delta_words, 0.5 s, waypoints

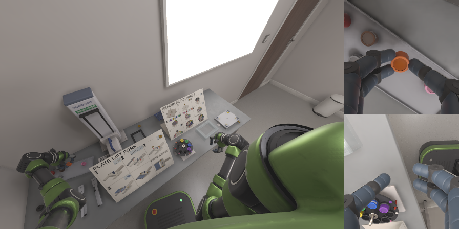R 291 762 345, -11 99 5, 36 9 -93, 30, tips 0 -24 146, 12 23 146, -12 23 146. L -709 818 249, -22 97 4, 64 11 76, 16, tips 0 17 145, 12 -16 147, -12 -16 147. Base. Camera 1678, 0 77 64, 100 0 0

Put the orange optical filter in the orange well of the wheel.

R right 0 open 1t500500500i500500500m500499500 L left 18 up 16 away 6 tipnear 2 cw 43 tipleft 14 close 15t500492497i500506498m500507498 B500500500
